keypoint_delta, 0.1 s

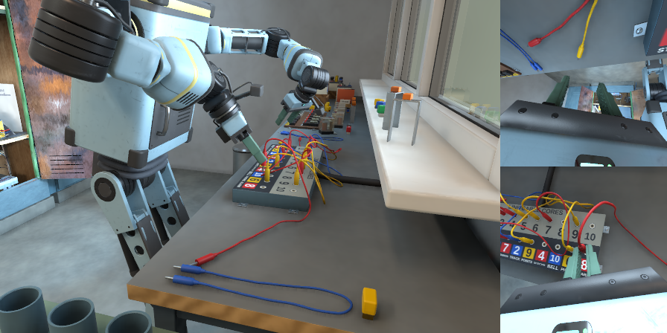R 27 233 775, 59 80 8, 11 1 -99, 11. L 133 244 1277, -40 78 48, -76 1 -65, 52. Base. Camera 347, 1 32 95, 100 -2 0

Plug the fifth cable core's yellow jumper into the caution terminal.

R497530502510493489508492511 L508551509484476523487477520 B500500500
